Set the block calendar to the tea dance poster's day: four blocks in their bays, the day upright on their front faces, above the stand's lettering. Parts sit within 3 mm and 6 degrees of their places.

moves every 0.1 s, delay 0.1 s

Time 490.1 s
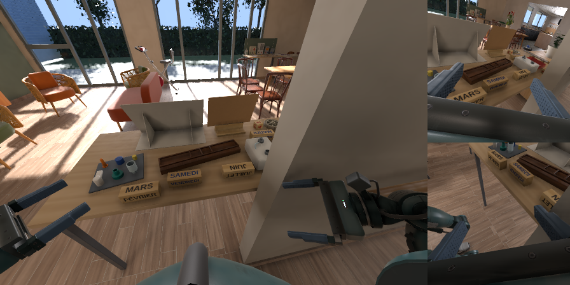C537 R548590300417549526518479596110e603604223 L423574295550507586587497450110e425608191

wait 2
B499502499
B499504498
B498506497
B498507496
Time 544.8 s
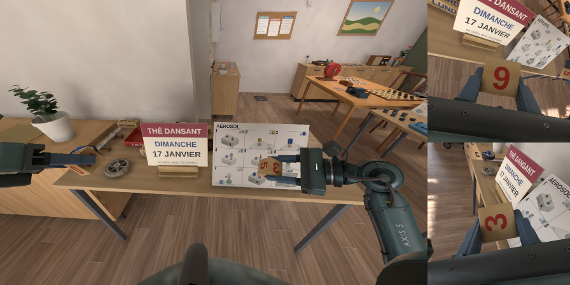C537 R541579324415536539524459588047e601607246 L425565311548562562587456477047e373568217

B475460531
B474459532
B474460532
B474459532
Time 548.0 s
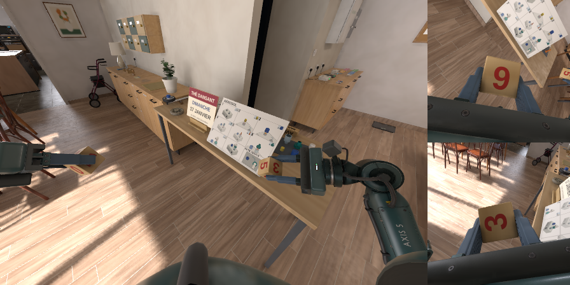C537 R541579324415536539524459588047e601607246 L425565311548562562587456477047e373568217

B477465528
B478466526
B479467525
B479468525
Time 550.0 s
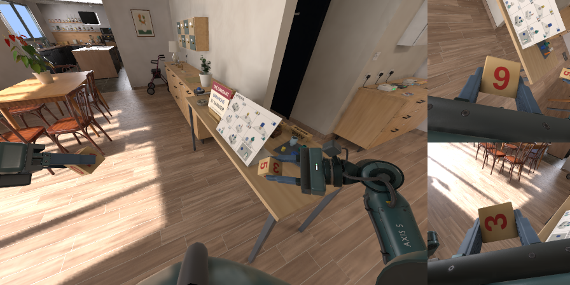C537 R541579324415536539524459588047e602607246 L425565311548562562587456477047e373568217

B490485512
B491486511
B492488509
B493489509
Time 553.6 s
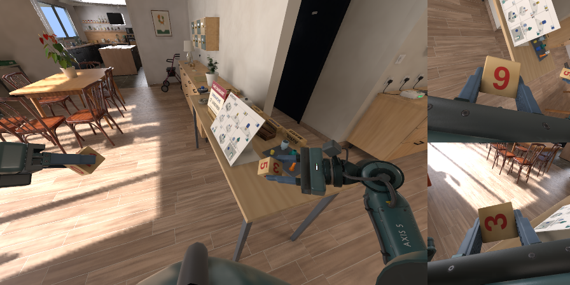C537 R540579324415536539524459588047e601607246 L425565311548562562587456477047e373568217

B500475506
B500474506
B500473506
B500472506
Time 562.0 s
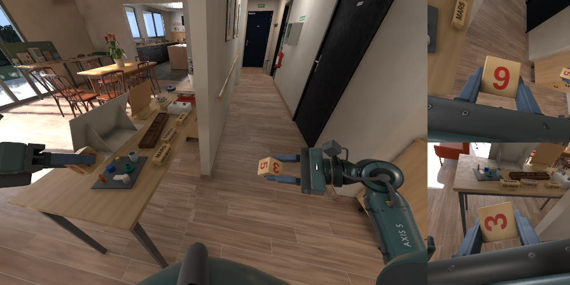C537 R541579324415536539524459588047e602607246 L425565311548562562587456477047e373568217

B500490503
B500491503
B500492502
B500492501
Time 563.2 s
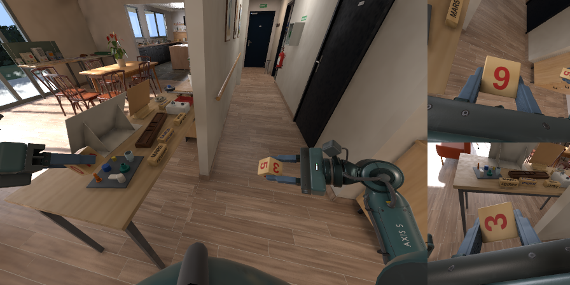C537 R541579324415536539524459588047e601607246 L425565311548562562587456477047e373568217

hold
B501499501
B503498504
B505495509
B509492514
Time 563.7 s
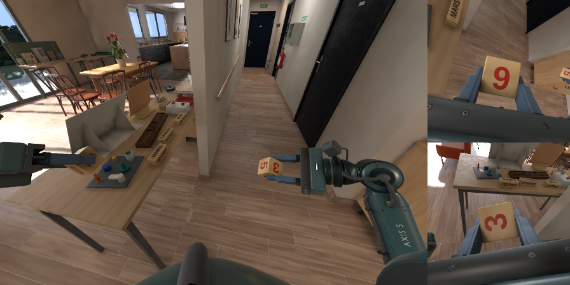C537 R541579324415536539524459588047e602607246 L425565311548562562587456477047e374568217

B513488519
B516486525
B519483529
B522481533
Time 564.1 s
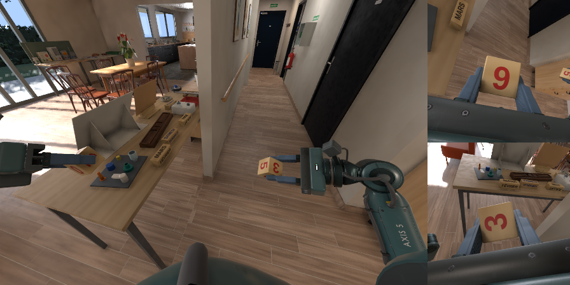C537 R541579324415536539524459588047e602607248 L425565311548562562587456477047e374568217

B525478538
B528476543
B530474546
B533473550
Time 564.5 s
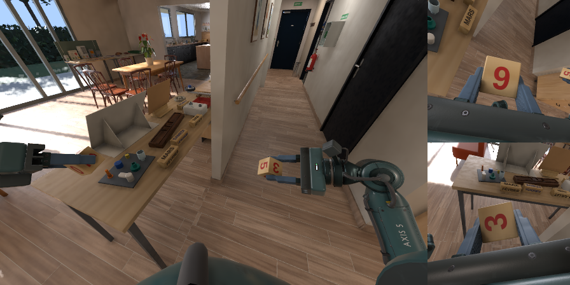C537 R541579324415536539524459588047e602607250 L425565311548562562587456477047e375568217

B535471553
B537469556
B539467559
B541466562
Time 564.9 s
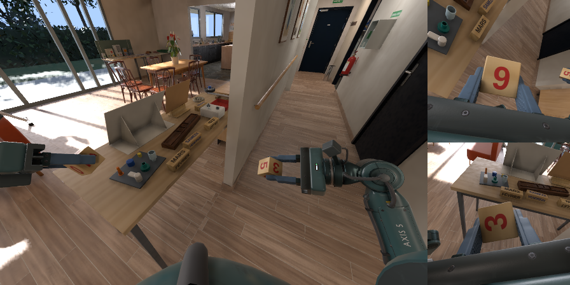C537 R541579324415536539524459588047e603607251 L425565311548562562587456477047e375568217

B542465563
B543465564
B544464566
B545464567
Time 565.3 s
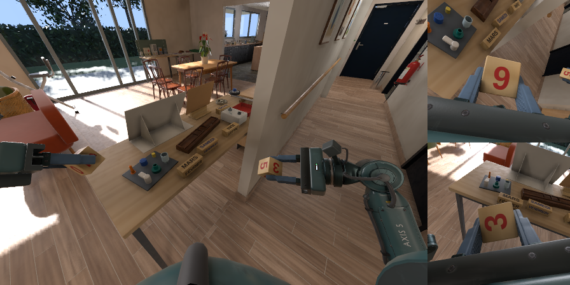C537 R540579324415536539524459588047e603607251 L425565311548562562587456477047e375568216

B545463568
B545463567
B545463567
B545463567
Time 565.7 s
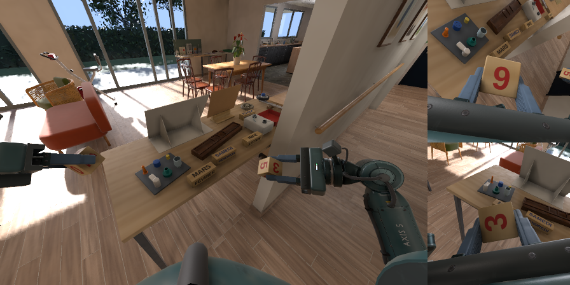C537 R540579324415536539524459588047e601607246 L425565311548562562587456477047e373568217

B544464566
B543465564
B541466561
B539467559
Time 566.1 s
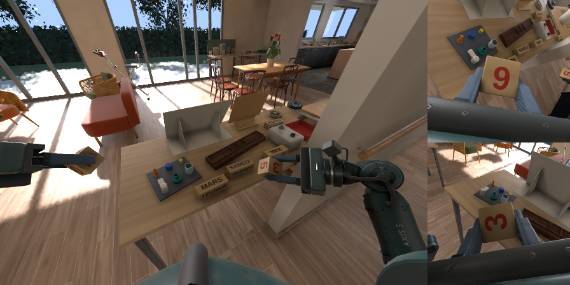C537 R540579324415536539524459588047e602607246 L425565311548562562587456477047e373568217

B538468558
B536470555
B534472551
B531474547
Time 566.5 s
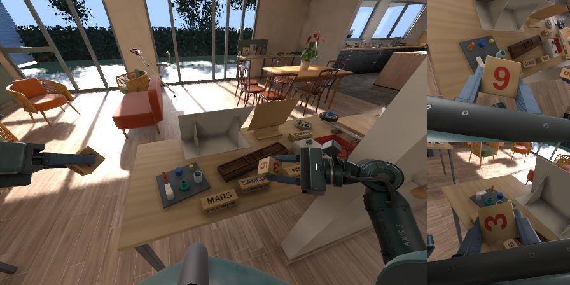C537 R540579324415536539524459588047e602607250 L425565310548562562587456477047e375568216

B529475544
B526477540
B523480536
B520483531
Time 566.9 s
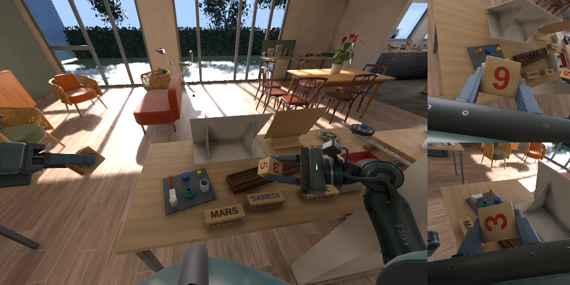C537 R540579324415536539524459588047e602607249 L425565311548562562587456477047e374568217

B517485526
B514487521
B511490516
B507494511
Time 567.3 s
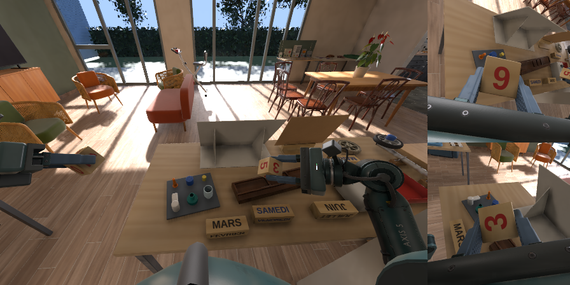C537 R540579324415536539524459588047e602607247 L425565310548562562587456477047e374568217

B504497506
hold
hold
hold
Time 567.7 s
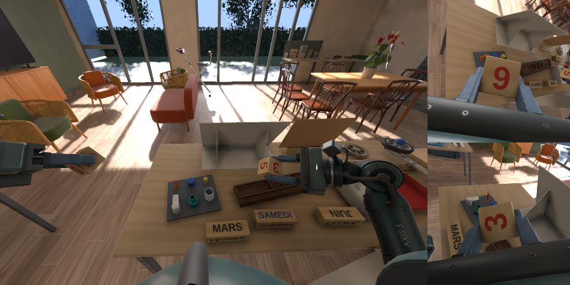C537 R541579324415536539524459588047e602607246 L425565311548562562587456477047e373568217

hold
hold
R506501504498498498500
R513502509495496495500
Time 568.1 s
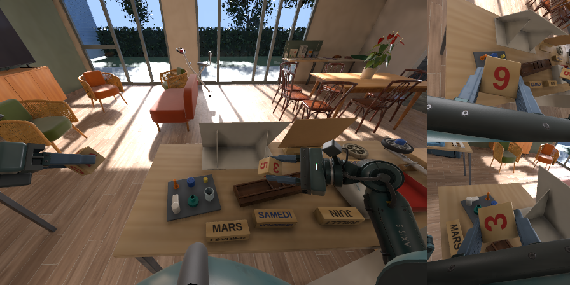C537 R541580325415537538522460589047e603607247 L425565311548562562587456477047e373568217

R522505517492492490500
R529510524489489487500
R531516528487488485500
R529523529487488485500e512470543
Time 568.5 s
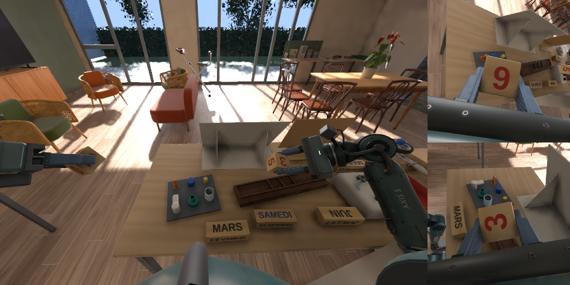C537 R552584334420556518502472596047e612594264 L425565311548562562587456477047e373568217

R527529529488489486500e502477540
R524533528490490488500e500478534
R524537525492492489500e500479528
R525539523493494490500e496484524
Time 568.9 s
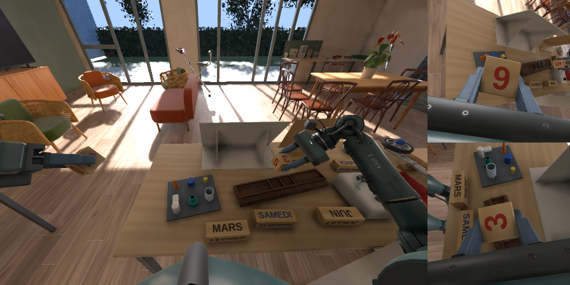C537 R563598347431572496483489598047e613584279 L425565311548562562587456477047e373568217

R527538520494495493500e495486521
R529537518495495494500e494487519
R532535515497497495500e492492517
R531531512498498496500
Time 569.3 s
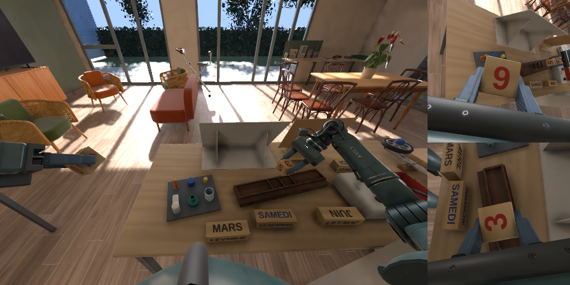C537 R576614355438578486475498597047e609579288 L425565311548562562587456477047e373568217

R524523508498499497500
R516514505499499498500
R508507502
hold
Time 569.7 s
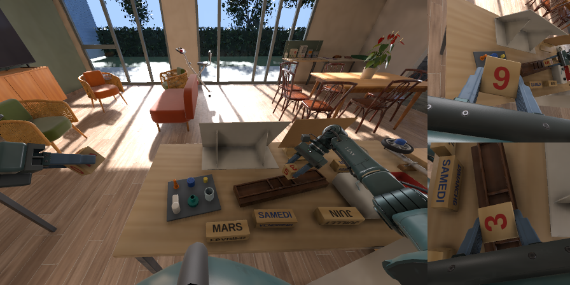C537 R583621358441579484474500597047e607577292 L425565311548562562587456477047e373568217

hold
hold
R500505500501500498500
R500510501501500495500
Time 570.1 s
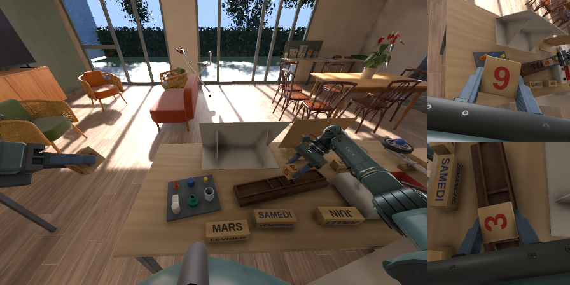C537 R583622358442580484474500596047e607578292 L425565311548562562587456477047e373568217

R500515501501501493500
R500517501502501493500
R500516501502501495500
R500513500501500497500
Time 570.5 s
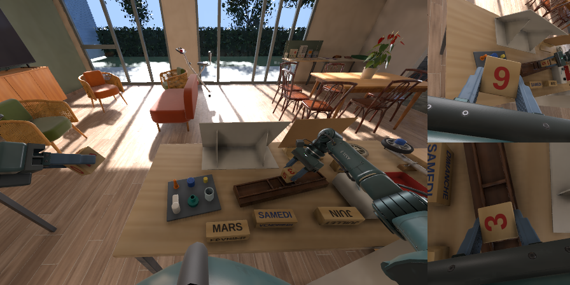C537 R583629358450585487475500597047e607580290 L425565311548562562587456477047e373568217

R500509500
R500506500
R498504500
R496503499
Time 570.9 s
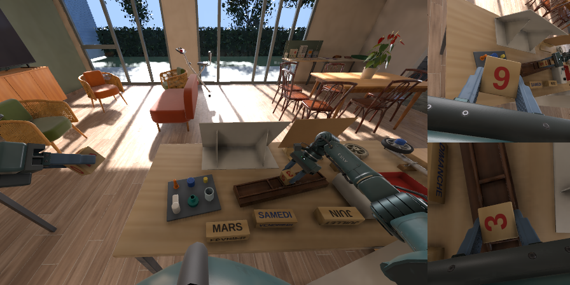C537 R583632358450586487475500597047e606580290 L425565311548562562587456477047e373568217

R497503499499500503500
R498504499498500507500
R499505500498500509500
R500505500498500508500
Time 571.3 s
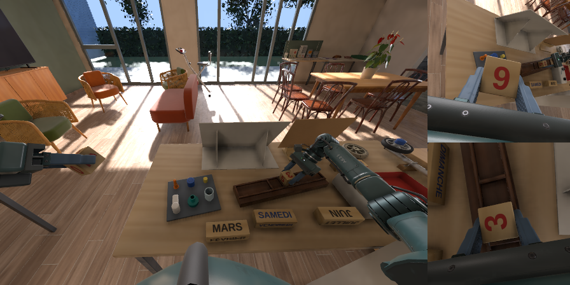C537 R583633358444582485475500597047e604580292 L425565311548562562587456477047e373568217

R499504500499500505500
R499503500
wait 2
R499503500499500501521
hold
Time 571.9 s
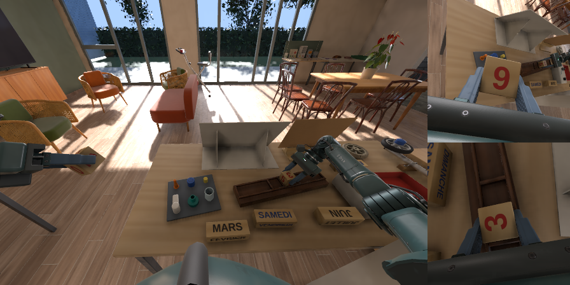C537 R583633358441579485475500597047e603580294 L425565311548562562587456477047e373568217

hold
hold
hold
hold
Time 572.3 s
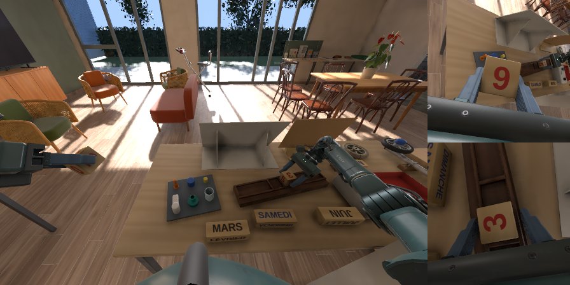C537 R583634358440579484475500597068e603580294 L425565311548562562587456477047e373568217

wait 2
R502494500 L504504505503500499500
R505487501 L510510511506500498500
R507475503500501500500 L520515518510502497500
R505467503499502500505 L529518523512503497500
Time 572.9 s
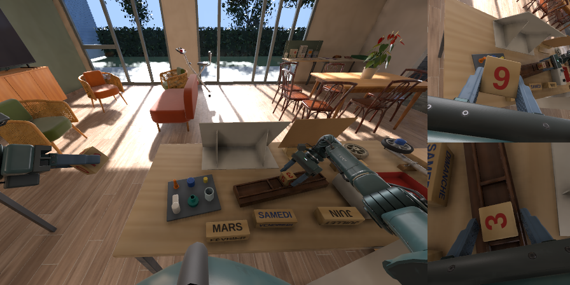C537 R584630358440579484475501597068e604578294 L428568314549557565586456474047e374570217

R492465501496506499500 L535517524512504499500e498499516
R475469498493509498500 L538515523511505500500e502507526
R461474495491512499500 L540512524510506500500e511525535
R452476494490514499500 L542511525510507501500
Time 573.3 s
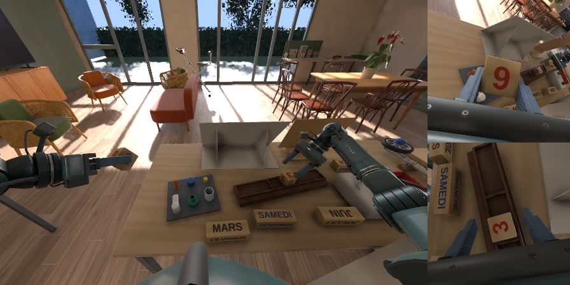C537 R575614358440579485487509599073e607578291 L446575326556544570583461459047e375574228

R449478494490515499500e494512497 L542510526510508502500
R448477494489516500500e490512501 L539508527510507502500
R448477493489516501500 L529505522507505502500
R448477493489515501500 L519503515505504501500
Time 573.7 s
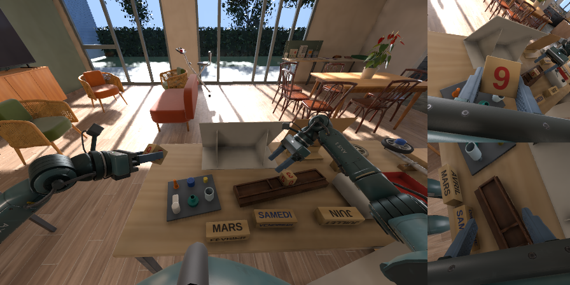C537 R556605355438577487508523597073e604582291 L461578336561537570579469447047e386588244

R447477493488515502500 L509501507
R447477493488515502500
R448477493488515502500 L500500500
R448476493487515503500e476505512
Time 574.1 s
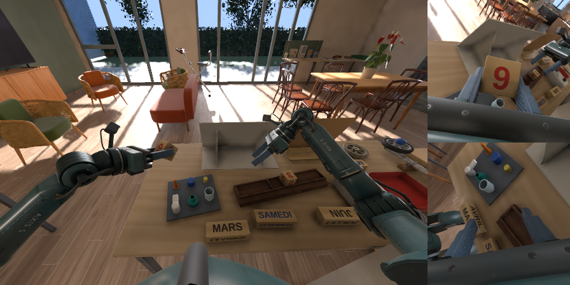C537 R533595351434574488528539588073e597584295 L464579339563535570578472444047e387589246

R448475494486515504500e473505513
R448474494486515504500
R448474493485514504500
R448474493484514504500
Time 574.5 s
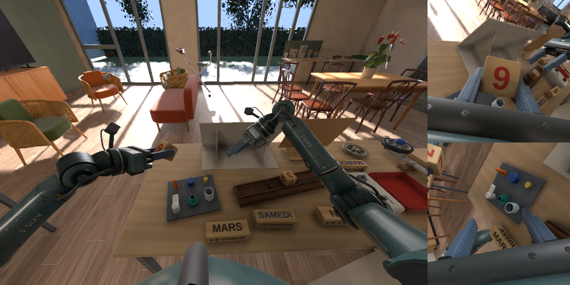C537 R510585347428568488543557570073e585585301 L464579339563535570578472444047e387589246

R448473494483514505500
R449473494483513505500e465497512
R451475495483511505500
R455479495484510505500
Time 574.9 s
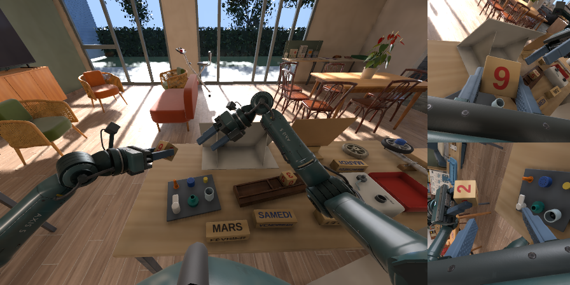C537 R488573344422560486550575544073e570583306 L464579339563535570578472444047e387589246

R465487496489507503500
R478496497494504502500
R490499499
hold
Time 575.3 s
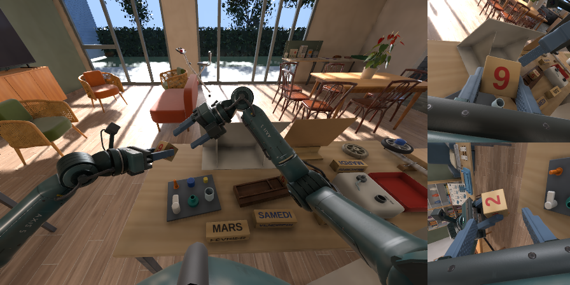C537 R475569342418555484550582528073e563583307 L464579339563535570578471444047e388589246

R500500500500500500500
R500500500
R499500500
R494503499
R488506498
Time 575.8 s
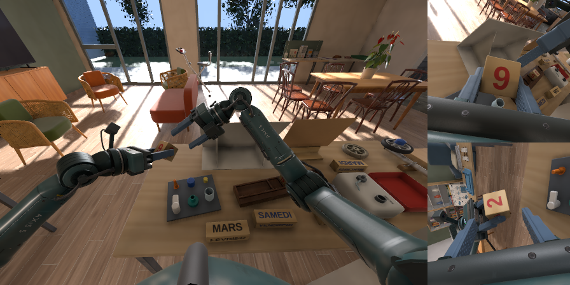C537 R474569342418555485550582527073e562583307 L464579339563535570578472444047e387589246

R480511497499500500500
R475514496499500501500
R475514495
R478514496
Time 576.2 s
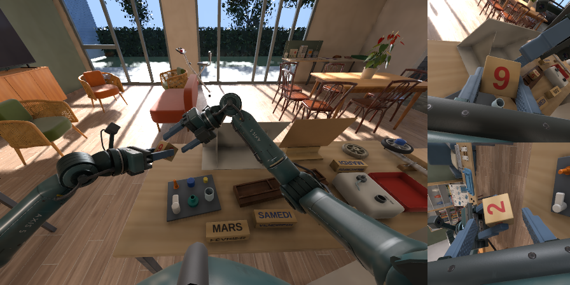C537 R464575340418554484549583527073e557584306 L464579339563535570578472444047e388589246

R484511497
R490507498
R496503499
R499501500
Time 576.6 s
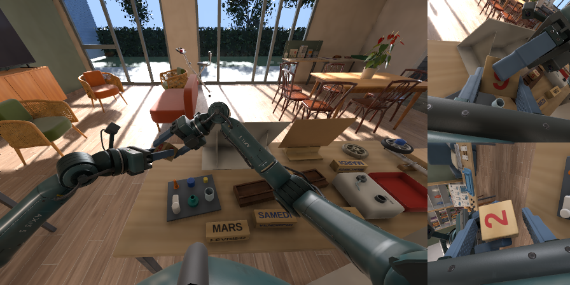C537 R459578339418554484549583527073e554585305 L464579339563535570578472444047e388589246

hold
R500500500500500500460
R500500500500500500460
R500500500500500500460
R500500500500500500460e496502499
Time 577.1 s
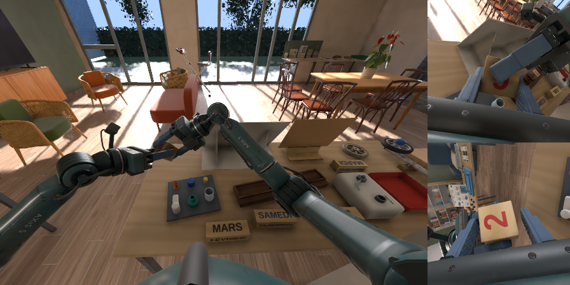C537 R459578339418554484549583527060e554585305 L464579339563535570578472444047e387589246

R500499500500500500460
R500499500500500500460
R500499500500500500490
R500500500500500500490
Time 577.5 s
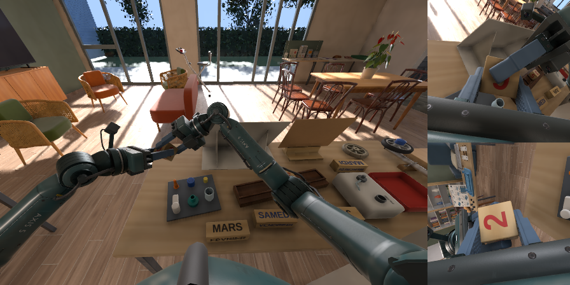C537 R459578339418554484549583527047e553586305 L464579339563535570578471444047e387589246

R500500500500500500490
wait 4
L500500500500500501521
hold
L500500500500500500500
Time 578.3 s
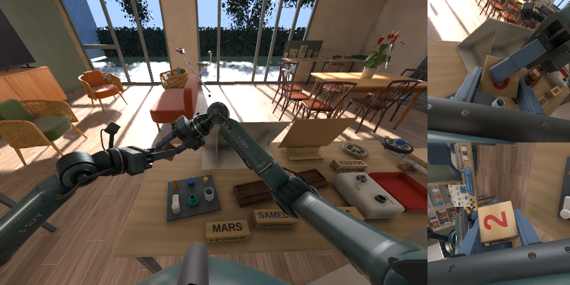C537 R459578339418554484549583527047e553586305 L464579339563535570578472444062e387589246

hold
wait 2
L499499499
L496498496
L492495491
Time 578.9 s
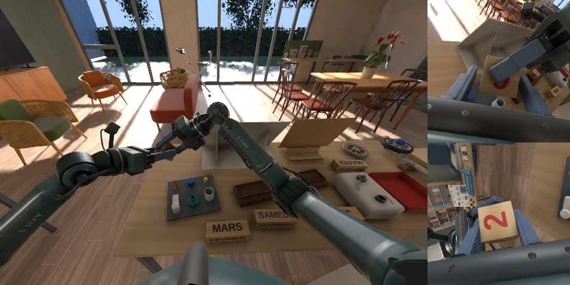C537 R459578339418554484549583527047e553586305 L464579338563535570578472444068e387589245

L486492485
R504503500501498500500 L481490480
R512508499504496499500 L479488478
R524515500508494499500 L482489480500500500505
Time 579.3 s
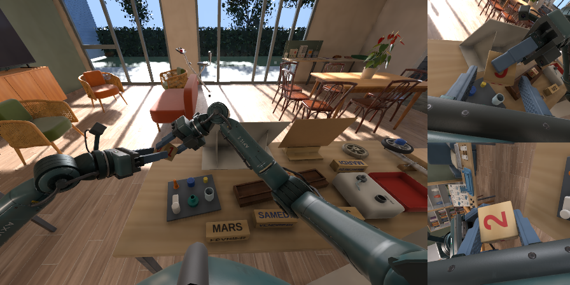C537 R460579339418555483549582529047e555586305 L457575331563535570578472444068e379581235

R537523500512491498500 L488493485
R546528501514488498500 L493496492
R549530501515486498500
R550529502516485499500
